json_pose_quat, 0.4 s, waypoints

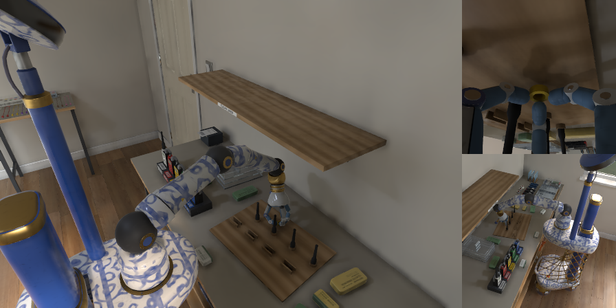R 622 29 29, -16 -41 -90, 64 -73 22, 16, tips 0 -21 133, 17 11 132, -5 3 131. Base. Camera 2 -629 915, 43 74 -51, 86 -52 -2
{"arm": {"position": [0.622, 0.029, 0.029], "rotation": [0.170, 0.919, 0.324, -0.145], "gripper": 0.016, "thumb": [0.000, -0.021, 0.133], "index": [0.017, 0.011, 0.132], "middle": [-0.005, 0.003, 0.131]}, "base": [0.000, 0.000, 0.000]}

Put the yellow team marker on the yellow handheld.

{"arm": {"position": [0.619, 0.038, 0.073], "rotation": [0.166, 0.853, 0.479, -0.125], "gripper": 0.000, "thumb": [0.000, -0.017, 0.131], "index": [0.013, 0.007, 0.130], "middle": [-0.002, 0.001, 0.129]}}
